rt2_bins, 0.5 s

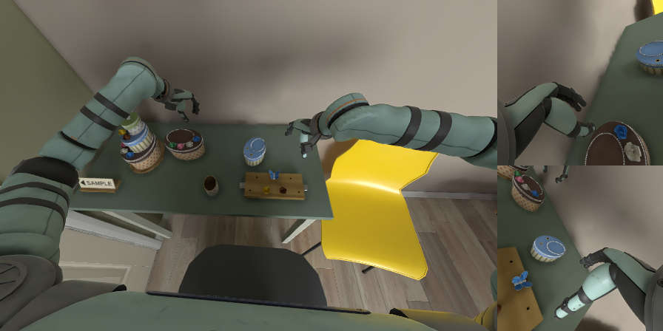R 472 -117 173, 1 0 -100, 90 43 1, 81, tips 13 -11 103, 18 88 105, 3 89 106. L 583 242 174, 0 0 -100, -90 43 0, 32, tips 13 -17 105, 20 -61 105, 5 -62 105. Base. Head 4 51. Camera 128 1 568, 54 5 -84, 7 -100 -1

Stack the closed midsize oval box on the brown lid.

0 128 131 128 128 128 128 0 128 128 128 128 128 128 128 128 128 128 131 128 127 128 128 154 128 128 128 128 128 128 128 128 128 124 170 86 128 128
